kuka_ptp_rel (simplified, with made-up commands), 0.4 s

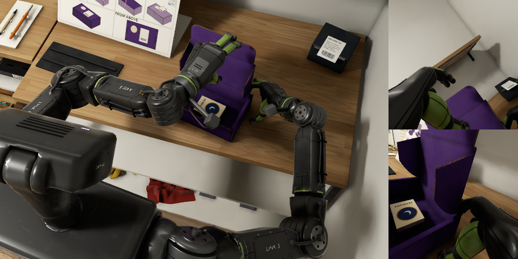R joints 42 43 -32 81 91 -60 -12, 566 -204 49, -7 50 -86, 85 47 21, 80, tips 15 0 124, 24 94 125, 6 94 125, -10 40 66, -22 39 60. L joints 72 2 -70 109 -7 -88 67, 518 -131 270, 72 -20 -66, -64 17 -75, 81, tips 15 1 124, 24 -95 126, 6 -95 125, -10 -40 67, -22 -39 60. Torso joints 364. Base. Camera -109 -288 1068, 46 18 -87, 37 -93 1

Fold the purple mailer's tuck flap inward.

R: PTP_REL {A1 0.00, A2 0.03, A3 0.00, A4 0.07, A5 -0.01, A6 0.00, A7 0.06}
L: PTP_REL {A1 -0.82, A2 -0.24, A3 -4.85, A4 -6.26, A5 -9.67, A6 4.96, A7 5.77}
L: GRIP(93.0)
L: SET_thumb({thumb_x -0.1, thumb_y 5.8, thumb_z 0.0})
L: SET_index({index_x 0.1, index_y -5.5, index_z 0.1})
L: SET_middle({middle_x 0.1, middle_y -5.2, middle_z 0.0})
